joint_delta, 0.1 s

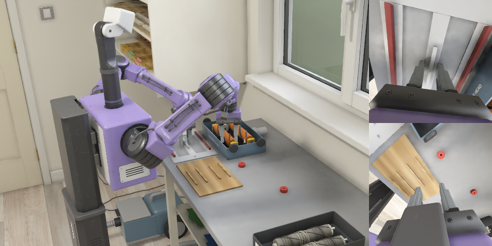R joints 135 23 51 102 -28 -82 20, 471 -81 157, 0 -1 -100, 87 -48 0, 42. L joints 121 58 44 120 -63 -78 -21, 432 250 17, 0 0 -100, 99 -13 0, 30. Torso joints 672. Base. Camera -384 -1545 964, 38 84 -40, 90 -44 -6

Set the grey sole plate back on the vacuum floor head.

L499500500499501501498470 B500500500
